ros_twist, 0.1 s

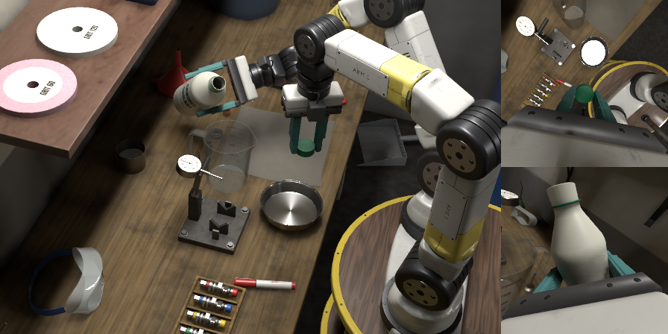R 714 -229 172, 81 56 -18, 52 -52 68, 84. L 390 30 329, 0 0 -100, -89 -46 0, 39. Camera 205 1286 1461, 17 -70 -69, -96 -28 6

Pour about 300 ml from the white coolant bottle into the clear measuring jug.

right_twist: {linear: {x: -0.013, y: 0.015, z: -0.043}, angular: {x: -0.40, y: -0.44, z: 0.00}}
right_gripper: {position: 0.078}
left_twist: {linear: {x: 0.000, y: 0.000, z: 0.000}, angular: {x: 0.00, y: 0.00, z: 0.00}}
left_gripper: {position: 0.031}
